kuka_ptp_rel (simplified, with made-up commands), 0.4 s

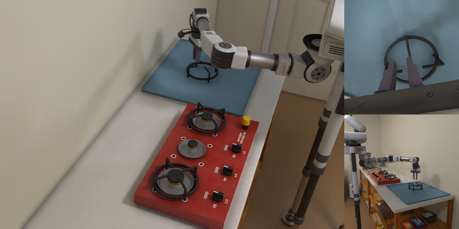R joints -26 95 91 89 85 89 -106, 773 -181 120, 0 1 -100, 68 -73 -1, 21. Torso joints 636. Base. Camera 279 1518 1164, 26 -74 -62, -93 -36 4

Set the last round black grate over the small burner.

PTP_REL {A1 2.16, A2 -1.02, A3 1.04, A4 -1.87, A5 1.08, A6 -1.28, A7 0.33}
